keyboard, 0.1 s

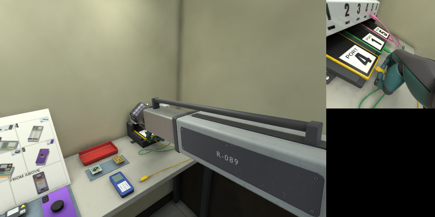R -50 462 734, -16 98 11, 78 6 62, 0, tips 18 36 103, 19 58 103, 7 34 83, -8 30 75, -17 31 66. Base. Camera 1253, 0 36 93, 100 1 0

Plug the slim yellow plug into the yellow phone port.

> index 0 -1 -1 middle 0 0 -1 ring 0 0 -1 little 0 0 -1
